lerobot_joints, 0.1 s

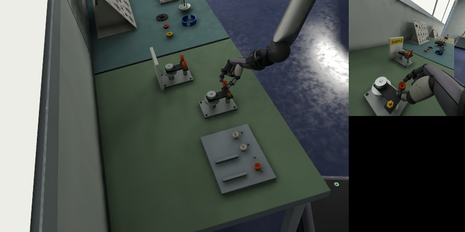R joints 142 32 20 123 42 47 -3, 548 -161 84, 52 38 -77, 58 -81 0, 14, tips 13 21 104, 13 58 105, 6 37 56, -8 35 49. Torso joints 670. Base. Camera 516 628 817, 19 -65 -74, -98 -12 -15
{"j1.pos": 141.8, "j2.pos": 32.1, "j3.pos": 19.9, "j4.pos": 123.0, "j5.pos": 41.6, "j6.pos": 47.5, "j7.pos": -2.7, "grip.pos": 17, "thumb_x.pos": 12.9, "thumb_y.pos": 21.1, "thumb_z.pos": 104.3, "index_x.pos": 13.3, "index_y.pos": 57.9, "index_z.pos": 105.3, "middle_x.pos": 5.7, "middle_y.pos": 37.4, "middle_z.pos": 55.9, "ring_x.pos": -8.3, "ring_y.pos": 35.5, "ring_z.pos": 49.1, "t1.pos": 669.5, "forward.pos": 0.0, "left.pos": 0.0, "turn_left.pos": 0.0}

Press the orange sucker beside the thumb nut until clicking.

{"j1.pos": 142.1, "j2.pos": 32.0, "j3.pos": 19.8, "j4.pos": 123.0, "j5.pos": 41.9, "j6.pos": 47.3, "j7.pos": -2.9, "grip.pos": 18, "thumb_x.pos": 13.0, "thumb_y.pos": 20.7, "thumb_z.pos": 104.4, "index_x.pos": 13.3, "index_y.pos": 58.4, "index_z.pos": 105.3, "middle_x.pos": 5.2, "middle_y.pos": 36.9, "middle_z.pos": 60.3, "ring_x.pos": -8.3, "ring_y.pos": 34.5, "ring_z.pos": 53.5, "t1.pos": 669.6, "forward.pos": 0.0, "left.pos": 0.0, "turn_left.pos": 0.0}
